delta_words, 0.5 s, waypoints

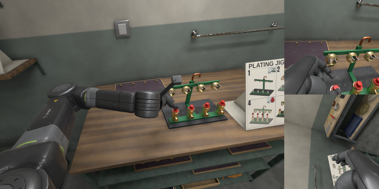R 411 -23 74, 16 -10 98, 90 43 -10, 96, tips 15 -12 123, 21 106 124, 4 106 125, -13 107 122, -28 104 102. L 115 360 386, 66 74 17, 22 2 -98, 15, tips 17 -26 125, 16 -68 125, 6 -44 66, -10 -41 59, -22 -41 53. Base. Head 33 32. Camera 1316, -4 61 79, 100 6 0

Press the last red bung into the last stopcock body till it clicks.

R left 1 L left 42 up 50 near 18 tipaway 0 open 27t498518500i499482500m500501507r500501506l501502506 B500500500 E499500
